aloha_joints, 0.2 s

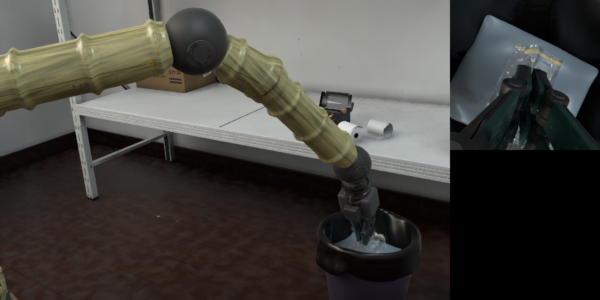R joints 106 41 5 60 -6 -26 -35, 870 -710 234, 35 -1 -94, -1 -100 0, 2. Torso joints 149. Camera -221 -1167 892, 73 60 -34, 61 -79 -7
[1.850, 0.714, 0.093, 1.053, -0.105, -0.453, -0.614, 0.02, 0.149]

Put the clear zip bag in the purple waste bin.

[1.851, 0.715, 0.093, 1.053, -0.105, -0.455, -0.614, 0.36, 0.149]
